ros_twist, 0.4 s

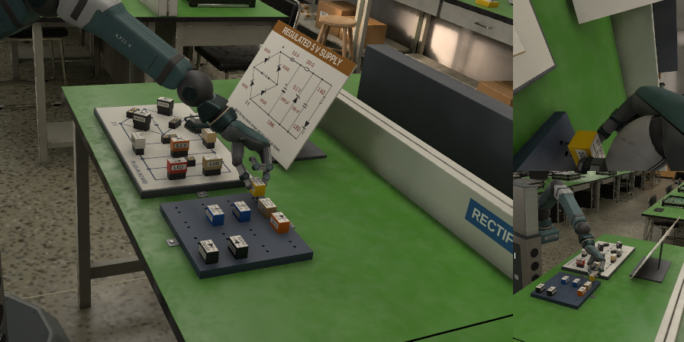R -174 -715 42, -53 -19 -83, 34 -94 -1, 7, tips 16 32 123, 15 64 125, 7 44 69. Base. Camera -1383 -559 664, 89 -11 -44, -8 -99 10

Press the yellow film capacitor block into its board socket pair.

twist: {linear: {x: 0.094, y: 0.039, z: 0.105}, angular: {x: -0.01, y: 0.02, z: 0.12}}
gripper: {position: 0.000}
thumb: {thumb_x: 0.000, thumb_y: 0.000, thumb_z: 0.000}
index: {index_x: 0.000, index_y: 0.000, index_z: 0.000}
middle: {middle_x: 0.000, middle_y: 0.000, middle_z: -0.012}
cmd_vel: {linear: {x: 0.000, y: 0.000}, angular: {z: 0.000}}
